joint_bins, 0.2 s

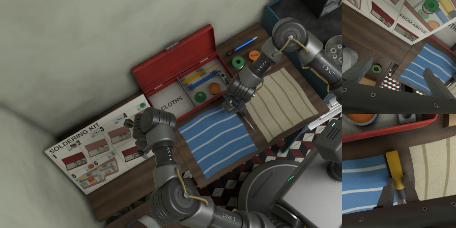R joints 116 2 -124 107 -57 19 26, 465 -79 20, -3 -10 -99, -27 -96 10, 21. L joints 134 23 -131 85 -74 42 143, 568 280 224, 0 0 -100, 0 -100 0, 110. Torso joints 656. Base. Camera 205 370 1428, 31 -16 -94, -74 -66 -13

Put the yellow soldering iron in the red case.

129 128 129 128 128 129 128 30 128 128 128 128 128 128 128 255 128 128 128 128
